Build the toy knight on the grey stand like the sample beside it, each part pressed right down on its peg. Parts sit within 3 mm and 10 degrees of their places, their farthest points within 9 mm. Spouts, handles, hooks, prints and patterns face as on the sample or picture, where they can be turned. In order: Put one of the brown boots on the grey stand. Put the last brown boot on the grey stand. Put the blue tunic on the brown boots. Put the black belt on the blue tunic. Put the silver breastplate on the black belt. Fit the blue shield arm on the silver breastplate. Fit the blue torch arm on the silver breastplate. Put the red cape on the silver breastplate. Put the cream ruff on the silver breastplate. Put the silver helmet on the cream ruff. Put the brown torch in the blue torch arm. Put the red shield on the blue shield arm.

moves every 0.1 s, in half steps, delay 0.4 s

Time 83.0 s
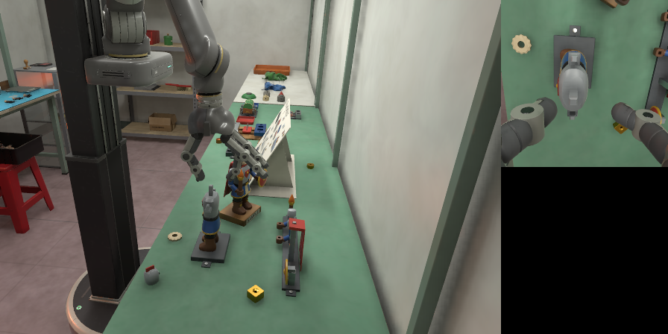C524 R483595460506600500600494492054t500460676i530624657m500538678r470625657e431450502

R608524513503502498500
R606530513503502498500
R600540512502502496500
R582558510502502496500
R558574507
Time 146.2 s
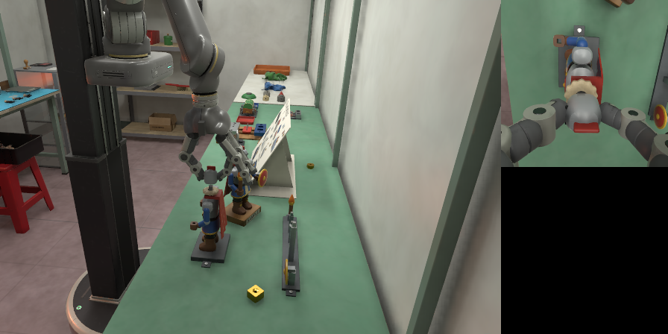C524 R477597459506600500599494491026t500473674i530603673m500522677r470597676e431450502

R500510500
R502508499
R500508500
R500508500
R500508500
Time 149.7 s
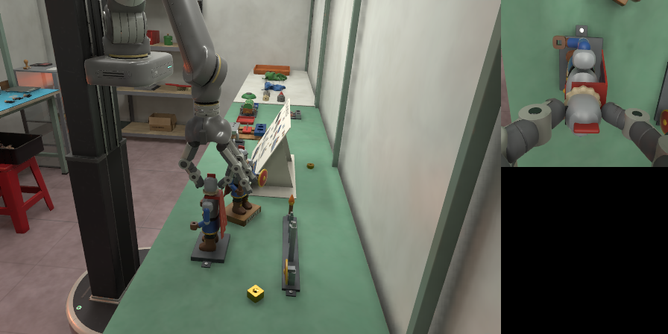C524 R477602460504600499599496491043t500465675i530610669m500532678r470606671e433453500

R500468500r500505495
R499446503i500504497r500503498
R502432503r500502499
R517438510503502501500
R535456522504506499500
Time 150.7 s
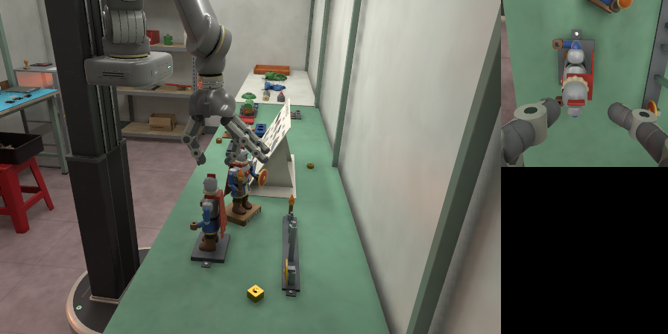C524 R482585463505600501599495487046t500464676i530625657m500534678r470625657e432444509

R595538561509518496500e550540492
R595538561510518493500e549544493
R593540558510516493500
R588552554508514494500
R577566549508514494500
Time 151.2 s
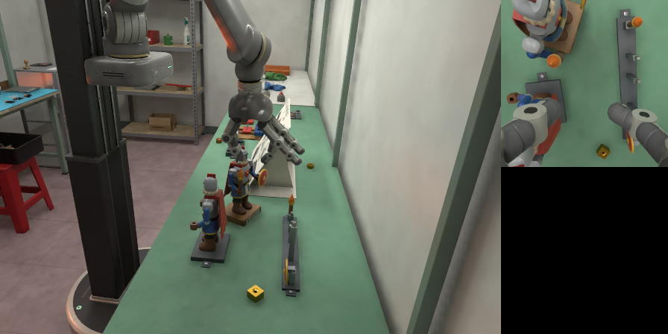C524 R511594482507599511595496469046t500464676i530625657m500534678r470625657e447454508

R552574534505510494500
R530572519502506496500
R514556507
R504538502
R500518500
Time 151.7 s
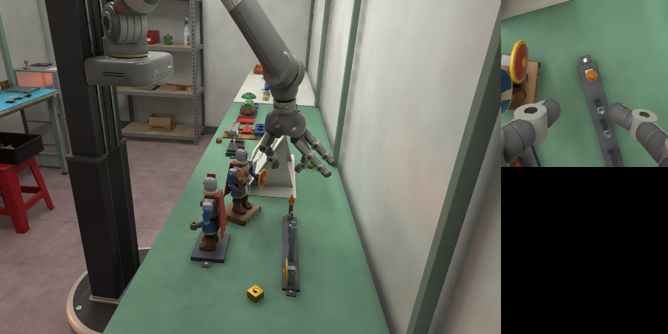C524 R532608495512598518590496457046t500464676i530625657m500534678r470625657e462470508

hold
hold
hold
R499514498499500498500t500504500m500496500
R499532496496498498500
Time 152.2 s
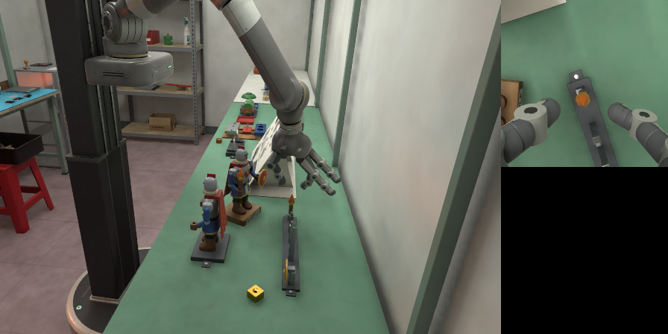C524 R535619497514597518590495456046t500464676i530625657m500534678r470625657e465477507

R501558497t500505500m500496500
R502576499t500504500m500496500
R500578500m500496499
R500566500t500513496i500497502m500479493r500497503
R500546500t500503499i500499500m500496499r500499500
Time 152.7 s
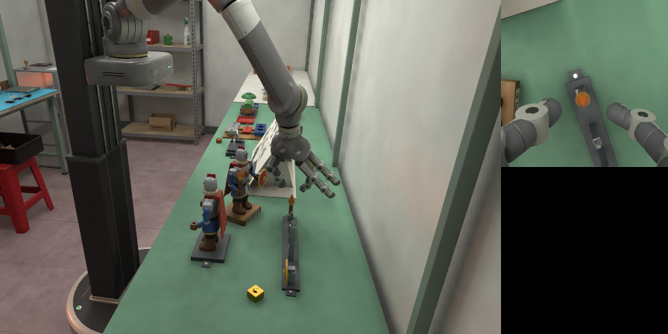C524 R535626496515598516590494457040t500467676i530625657m500530678r470625657e467482506

R500528500t500513496i500497502m500483495r500497502
R498514501t500496502i500503498m500509504r500502498
hold
hold
hold
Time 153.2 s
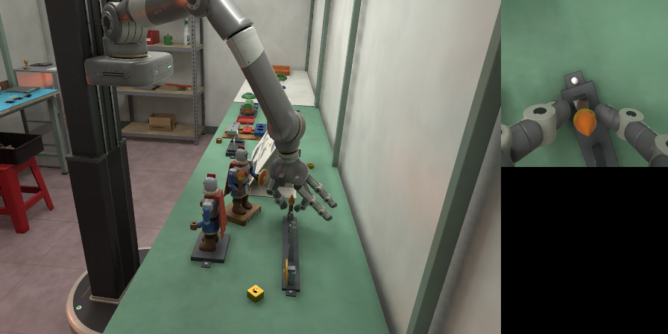C524 R535642496514598516590494457020t500475674i530622659m500518675r470622659e471495504

hold
hold
hold
hold
hold
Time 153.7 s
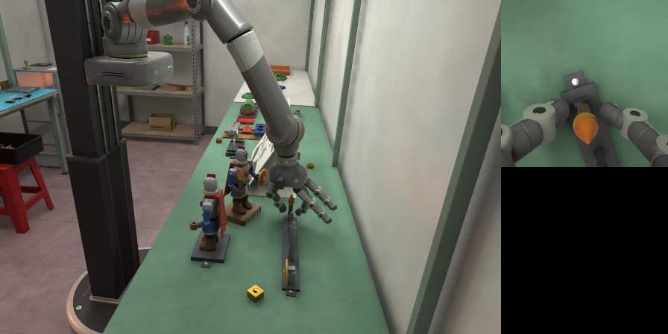C524 R535643496515598516590494457030t500472676i530625657m500526678r470625657e471495504

hold
hold
hold
hold
hold
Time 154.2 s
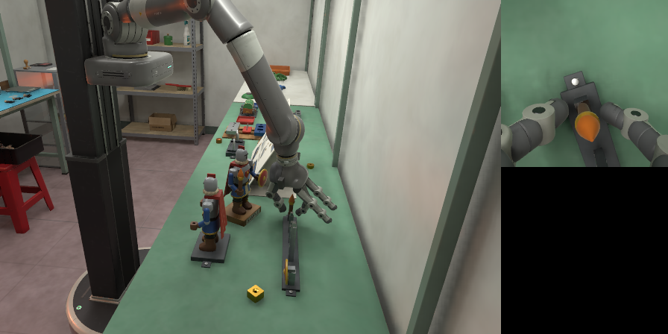C524 R535643496515598516590494457031t500472676i530625657m500526678r470625657e471495504

hold
hold
hold
hold
hold
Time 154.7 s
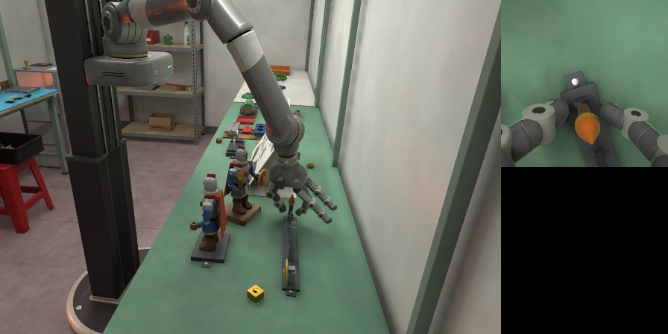C524 R535643496515598516590494457031t500472676i530625657m500526678r470625657e471495504

hold
hold
Rt500502500m500498500
Rt500505500m500495500
hold
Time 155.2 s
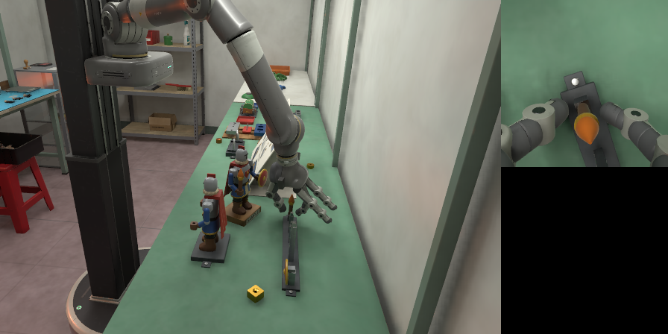C524 R535643496515598516590494457031t500472676i530625657m500526678r470625657e471495504

Rt500505500m500495500
Rt500505500m500495500
Rt500504500m500495500
Rt500504500m500495500
Rt500504500m500495500
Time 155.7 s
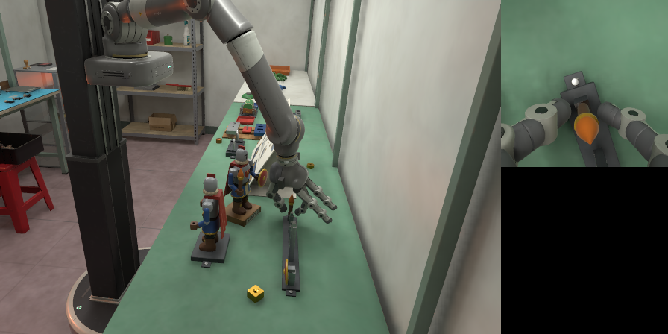C524 R535643496515598516590494457023t500476676i530625657m500522678r470625657e471495504

Rt500504500m500495500
Rt500504500m500495500
Rt500503499m500494498r500499501
Rt500517492i500497503m500473486r500495505
Rt500530484i500493506m500456471r500493506
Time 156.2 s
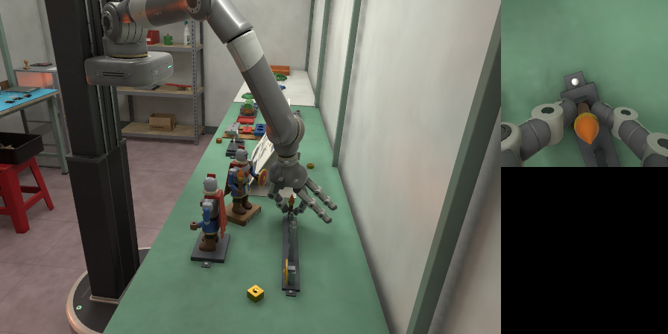C524 R535643496515598516590494457010t500482676i530625657m500515678r470625657e471495504

Rt500535479i500492507m500450463r500493506
Ri500492506m500451464r500492506
Ri500492506m500450464r500492506
Rt500533481i500492506r500492506
Ri500492505r500492505
